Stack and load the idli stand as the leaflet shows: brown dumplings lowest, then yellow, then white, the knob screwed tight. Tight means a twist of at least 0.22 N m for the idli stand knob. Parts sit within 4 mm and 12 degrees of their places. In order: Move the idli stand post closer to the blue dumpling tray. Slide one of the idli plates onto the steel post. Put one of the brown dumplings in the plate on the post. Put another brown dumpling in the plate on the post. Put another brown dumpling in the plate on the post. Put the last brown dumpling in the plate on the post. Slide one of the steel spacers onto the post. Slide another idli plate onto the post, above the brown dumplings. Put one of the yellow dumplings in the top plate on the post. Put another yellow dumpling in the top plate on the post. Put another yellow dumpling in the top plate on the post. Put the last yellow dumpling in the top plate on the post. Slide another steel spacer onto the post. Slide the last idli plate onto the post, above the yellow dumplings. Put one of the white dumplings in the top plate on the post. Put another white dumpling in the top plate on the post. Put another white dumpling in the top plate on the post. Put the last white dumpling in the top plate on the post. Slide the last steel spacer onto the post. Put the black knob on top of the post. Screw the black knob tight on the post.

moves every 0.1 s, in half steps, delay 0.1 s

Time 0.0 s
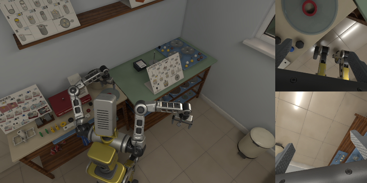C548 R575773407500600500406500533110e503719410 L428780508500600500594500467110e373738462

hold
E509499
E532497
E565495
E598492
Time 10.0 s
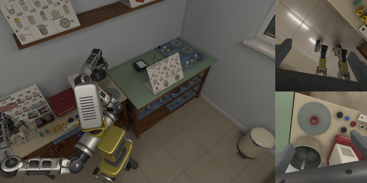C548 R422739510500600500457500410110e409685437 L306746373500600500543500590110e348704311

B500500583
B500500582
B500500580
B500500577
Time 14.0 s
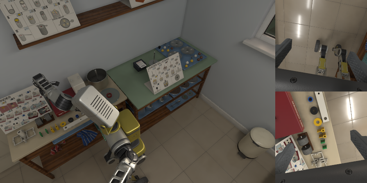C548 R341739444500600500555500416110e396685398 L397746275500600500445500584110e468704278

B447500501
B444500501
B441500501
B438500501
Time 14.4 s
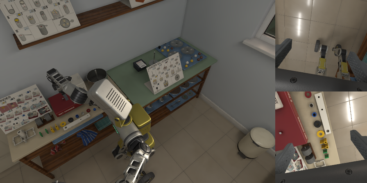C548 R360739457500600500555500416110e415685410 L416746287500600500445500584110e487704290

B436500501
B434500501
B432500501
B430500501
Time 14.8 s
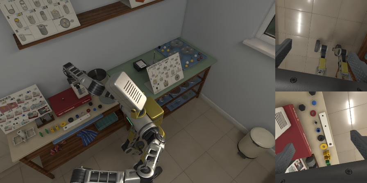C548 R383739471500600500555500417110e438685425 L440746302500600500445500583110e511704305

B429500501
B427500501
B426500501
B425500501
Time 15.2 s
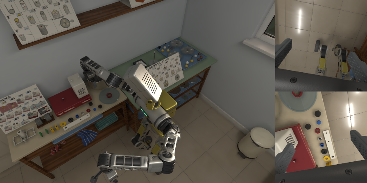C548 R408739488500600500555500417110e464685442 L466746319500600500444500583110e537704323

B425499501
B424499502
B423500502
B423500501
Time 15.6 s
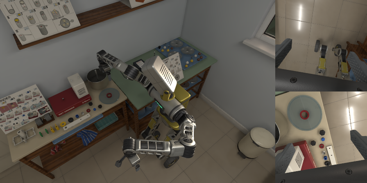C548 R435739506500600500556500417110e491685460 L493746337500600500444500583110e564704341

B424500501
B425500501
B425500501
B425500501
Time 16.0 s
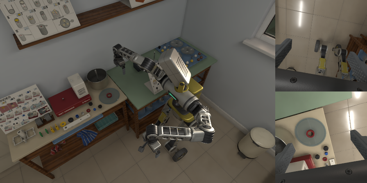C548 R462739524500600500556500417110e518685478 L521746355500600500444500583110e592704359

B426500501
B428500501
B430500501
B432500501
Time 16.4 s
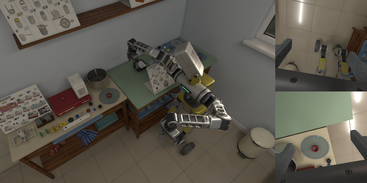C548 R489739542500600500556500417110e545685496 L548746373500600500444500583110e619704377

B433500501
B435500501
B437500501
B440500501
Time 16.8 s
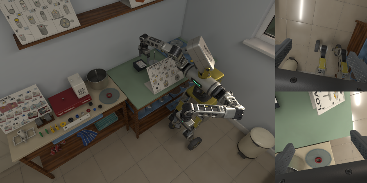C548 R513739558500600500557500418110e569685512 L573746389500600500443500582110e643704394

B443500501
B446500501
B449500501
B451500501
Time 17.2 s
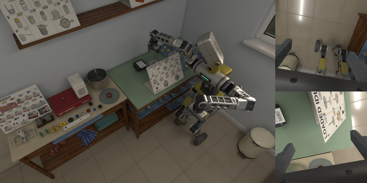C548 R531739570500600500557500418110e590685526 L591746402500600500443500582110e664704408

B455500501
B458500501
B462500501
B465500500
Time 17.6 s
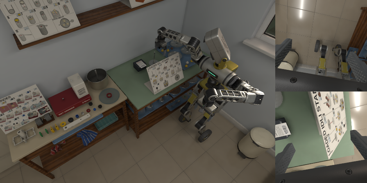C548 R549739582500600500557500418110e606685538 L610746414500600500443500582110e681704419

B469500500
B473500500
B478500501
B481500501
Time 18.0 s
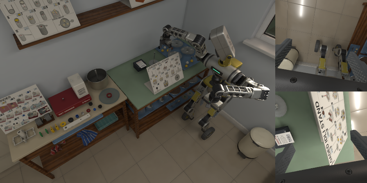C548 R559739589500600500557500418110e617685545 L621746421500600500443500582110e692704427

B485500500
B489500500
B494500500
B497500499
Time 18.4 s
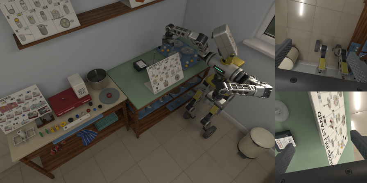C548 R566739594500600500557500418110e623685549 L627746426500600500443500582110e698704431

B500500492
B500500479
R499500503 L498500501 B500500463
B500500449
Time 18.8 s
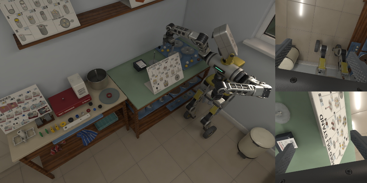C548 R568739597500600500555500416110e623685551 L625746428500600500445500583110e695704431

R502500504 L497500503 B500500439
B500499432
R501500502 B500499428
B500500429
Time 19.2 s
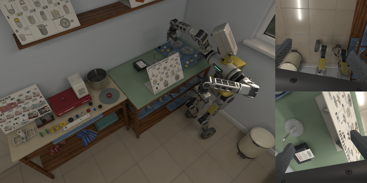C548 R579739619500600500540500408110e626685564 L605746442500600500460500592110e675704433

B499500433
B500500441
B500500452
R499500499 B500500465
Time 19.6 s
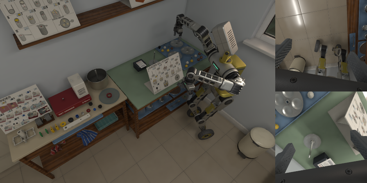C548 R597739641500600500520500402110e631685578 L587746463500600500480500598110e654704440

L501500499 B500500480
R500500497 L503500497
R497500497 L501500496
hold
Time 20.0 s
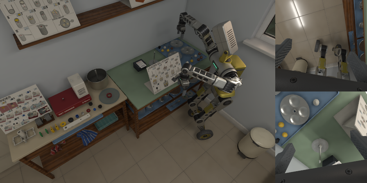C548 R604739648500600500513500401110e634685582 L581746470500600500487500599110e646704443

R500500500
hold
hold
hold
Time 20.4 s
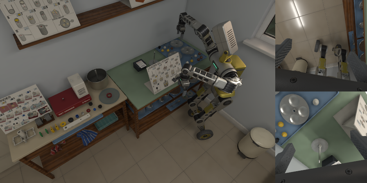C548 R604739647500600500514500401110e634685582 L581746470500600500486500599110e647704442

B504500500
B515500500
B529500500
B538500500
B535500500
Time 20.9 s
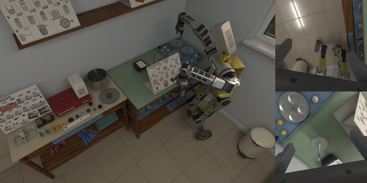C548 R598739647500600500514500401110e628685581 L576745469499600500486500599110e641704441

B522500500
hold
hold
hold
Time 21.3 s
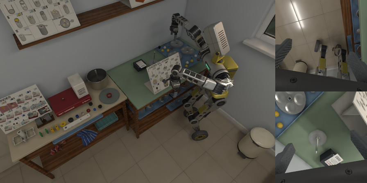C548 R587739645500600500514500401110e617685579 L565746467500600500486500599110e630704440

hold
hold
hold
hold
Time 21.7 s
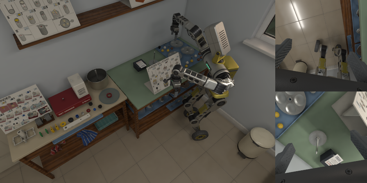C548 R588739645500600500514500401110e618685580 L566746468500600500486500599110e631704440

hold
R503502506503500497500
R509506517510500493500e497502500
R514510529517502488500e496504499
R519512542523500484500e493506499
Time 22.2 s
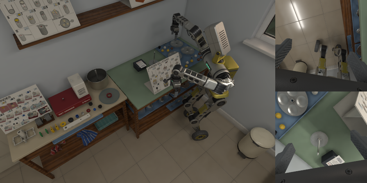C548 R588740646501600502514502401110e617686580 L566746468500600500486500599110e631704440

R522510553530498479500e490508499
R524506563536496476500e489508498
R524500571541494473500e486510498
R520490578547488470500e484514496
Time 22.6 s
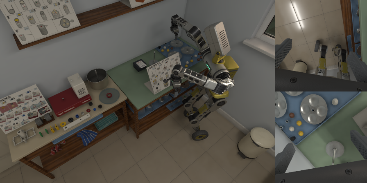C548 R593742658517596524516522404110e615687580 L566746468500600500486500599110e631704440

R510482583551482468500e483516495
R495472585554474468500e481516496
R479466584554466468500e480518495
R458464575552456467500e480520495
